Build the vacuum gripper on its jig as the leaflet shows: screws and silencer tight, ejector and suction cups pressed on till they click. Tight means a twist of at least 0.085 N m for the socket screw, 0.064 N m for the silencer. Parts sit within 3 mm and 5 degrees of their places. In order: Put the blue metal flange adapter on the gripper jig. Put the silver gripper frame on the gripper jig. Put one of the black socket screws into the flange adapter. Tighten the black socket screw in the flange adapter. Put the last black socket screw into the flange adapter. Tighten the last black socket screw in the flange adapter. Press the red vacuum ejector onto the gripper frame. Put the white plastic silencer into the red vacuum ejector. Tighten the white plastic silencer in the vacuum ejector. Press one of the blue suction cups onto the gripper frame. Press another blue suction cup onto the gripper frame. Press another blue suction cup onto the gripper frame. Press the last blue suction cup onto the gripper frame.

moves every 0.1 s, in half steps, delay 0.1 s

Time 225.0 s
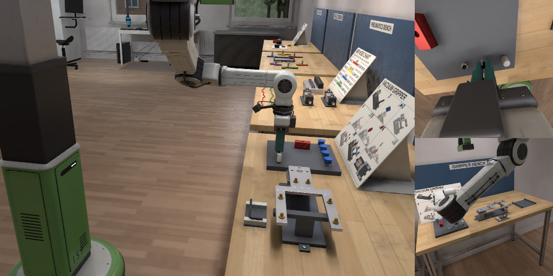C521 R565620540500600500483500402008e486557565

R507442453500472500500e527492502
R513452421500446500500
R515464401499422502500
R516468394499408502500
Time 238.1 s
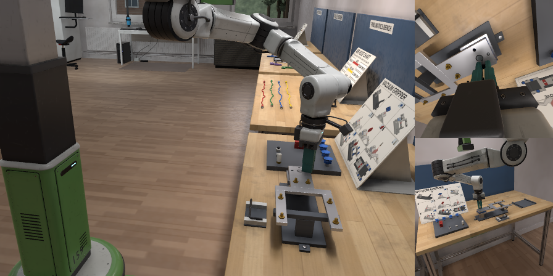C521 R573611481500600500544500590009e543522551

hold
R500498500500494500500
R500498500500456500500
R500498500500412500500
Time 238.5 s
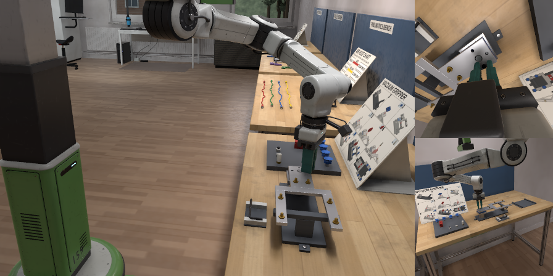C521 R573611481500600500550500587016e542523551

R500500500500388500500
R498500499500382500500e485532505
R499500502500382500500
R500498500500382500500
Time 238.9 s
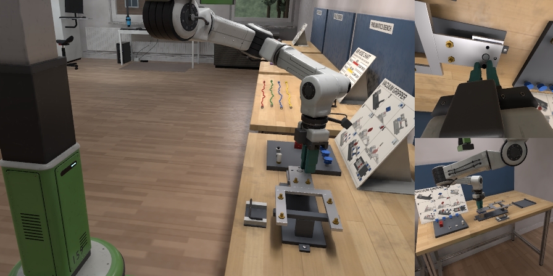C521 R573611481500600500470500596016e539530552

R500500500500382500500
R500500500500382500500e484536500
R500500500500382500500
R498500499502382501500
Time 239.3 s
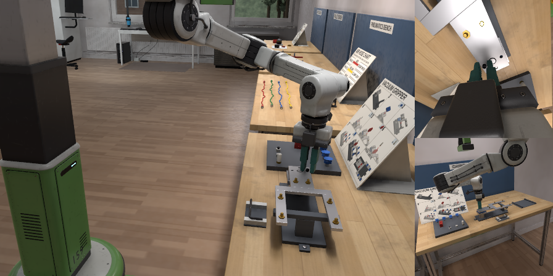C521 R573611481500600499412500548016e535538553

R500500500502382501500
R500500500500382500500
R500500500501384498500
R498500499500384500500e479544487
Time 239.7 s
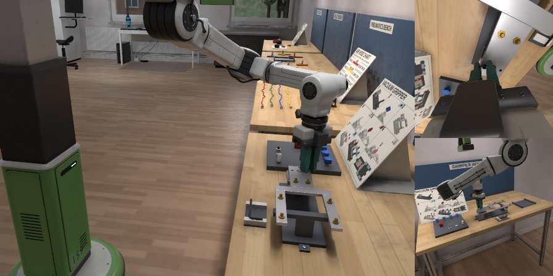C521 R573611481500600500412500453016e531548552

R498500499500382500500
R500498500500382500500
R500500500500382500500
R499500502500382500500e477548475
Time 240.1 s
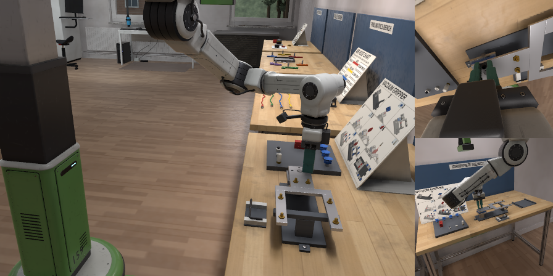C521 R573611481500600500479500402016e526559548

R500500500500382500500
R500500500500384500500
R498500499500384500500
R498500499500382500500e477550459
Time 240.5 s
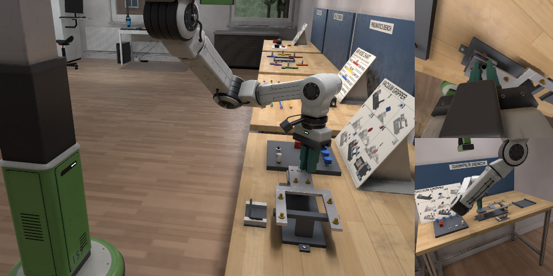C521 R573611481500600500562500421016e520570542

R500500500500382500500
R500500500500382500500e480540459
R500500500500382500500e490520475
R500498500500388500484e498504493
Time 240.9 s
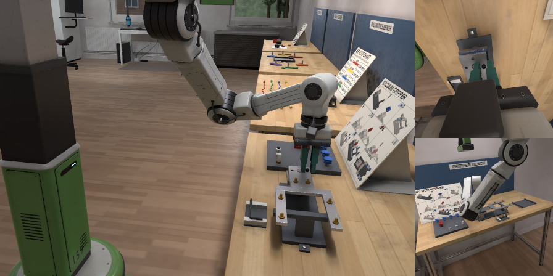C521 R573611480500600500600500498016e515580533

R500500500500428500500
R500500500500472500500e500500500
hold
hold
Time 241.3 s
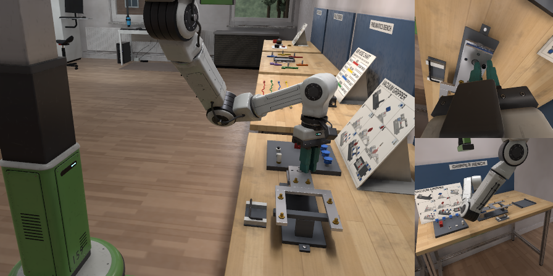C521 R573611481500600500591500541011e514581532

hold
hold
hold
R500500500500550500500
R500500500500598500500e524458542
